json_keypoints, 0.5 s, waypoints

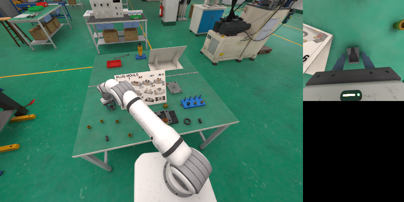R 619 446 829, 0 1 -100, -57 82 0, 52. Base. Camera 1 144 1601, 64 -5 -76, -8 -100 0
{"arm": {"points": [619.0, 445.8, 948.6, 639.6, 416.8, 828.5, 599.1, 476.0, 828.7]}, "base": [0.0, 0.0, 0.000]}

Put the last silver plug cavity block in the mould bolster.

{"arm": {"points": [619.4, 445.5, 947.3, 628.7, 433.1, 827.3, 610.7, 459.2, 827.4]}}
